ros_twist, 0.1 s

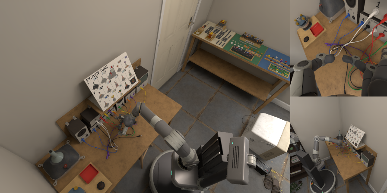R 629 -151 164, 55 42 -72, 27 -91 -32, 20, tips 0 -23 158, 30 125 157, 0 20 160, -30 123 159. Camera 449 423 1460, 0 -59 -81, -99 -10 7

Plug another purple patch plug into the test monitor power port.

twist: {linear: {x: 0.038, y: 0.137, z: -0.047}, angular: {x: -0.40, y: -0.19, z: 1.12}}
gripper: {position: 0.020}
thumb: {thumb_x: 0.000, thumb_y: 0.000, thumb_z: 0.000}
index: {index_x: 0.000, index_y: 0.000, index_z: 0.000}
middle: {middle_x: 0.000, middle_y: 0.000, middle_z: 0.000}
ring: {ring_x: 0.000, ring_y: 0.000, ring_z: 0.000}
